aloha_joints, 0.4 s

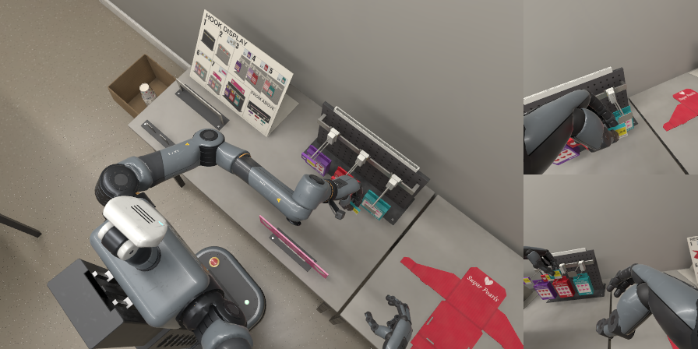R joints 26 129 -64 104 -154 -45 -53, 420 -453 300, 17 72 -67, 98 -16 7, 53, tips 16 12 124, 27 82 125, 6 82 125, -13 40 66. L joints 65 12 -59 93 28 -84 96, 570 -195 301, 2 -38 -93, -99 -10 3, 3, tips 16 -37 123, 24 -56 125, 6 -57 124, -14 -43 56. Torso joints 696. Base. Camera 176 -340 1584, 19 29 -94, 76 -65 -5
[1.135, 0.204, -1.038, 1.624, 0.496, -1.466, 1.668, 0.03, 0.016, -0.037, 0.123, 0.024, -0.056, 0.125, 0.006, -0.057, 0.124, -0.014, -0.043, 0.056, 0.446, 2.255, -1.113, 1.810, -2.692, -0.788, -0.920, 0.56, 0.016, 0.012, 0.124, 0.027, 0.082, 0.125, 0.006, 0.082, 0.125, -0.013, 0.040, 0.066, 0.696, 0.000, 0.000, 0.000]

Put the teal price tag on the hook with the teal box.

[1.198, 0.147, -1.071, 1.494, 0.473, -1.389, 1.702, 0.00, 0.018, -0.049, 0.119, 0.023, -0.047, 0.121, 0.006, -0.052, 0.122, -0.014, -0.043, 0.056, 0.446, 2.251, -1.114, 1.806, -2.693, -0.790, -0.920, 0.56, 0.016, 0.012, 0.124, 0.026, 0.082, 0.124, 0.006, 0.082, 0.125, -0.013, 0.040, 0.067, 0.696, 0.000, 0.000, 0.000]
